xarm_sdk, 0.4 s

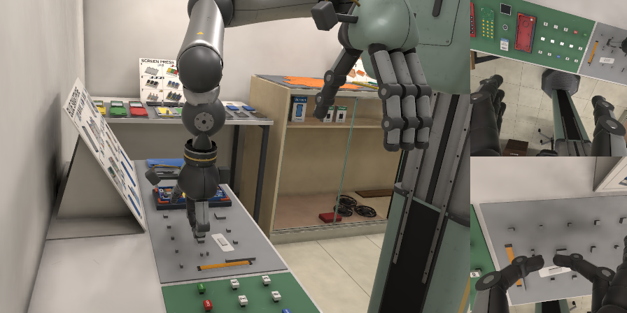R 503 -83 907, -2 -9 -100, -13 -99 9, 11, tips 0 -15 129, 23 102 129, 0 13 131, -23 102 129. L 408 198 1190, 0 0 -100, 0 -100 0, 126, tips 0 76 145, 23 -74 147, 0 -74 147, -23 -74 147. Base. Camera 769 556 1282, -45 -84 -30, -89 44 9
right.set_servo_cartesian([503.2, -82.8, 906.8, 174.9, 0.6, -7.7])
right.set_gripper_position(74)
right.move_thumb(0.0, -15.2, 128.5)
right.move_index(23.0, 102.2, 129.0)
right.move_middle(0.0, 13.5, 130.7)
right.move_ring(-23.0, 102.4, 129.1)
left.set_servo_cartesian([408.5, 198.0, 1190.5, -179.9, 0.1, 0.0])
left.set_gripper_position(850)
left.move_thumb(0.0, 75.7, 144.9)
left.move_index(23.0, -74.1, 146.5)
left.move_middle(0.0, -74.1, 146.5)
left.move_ring(-23.0, -74.1, 146.5)
base.move(0.0, 0.0, 0.0)

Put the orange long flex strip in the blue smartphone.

right.set_servo_cartesian([517.0, -15.8, 897.5, 175.2, 0.2, -7.1])
right.set_gripper_position(77)
right.move_thumb(0.0, -15.1, 128.6)
right.move_middle(0.0, 13.8, 130.9)
right.move_ring(-23.0, 102.2, 129.5)
left.set_servo_cartesian([408.5, 199.3, 1190.2, -179.9, 0.1, 0.0])
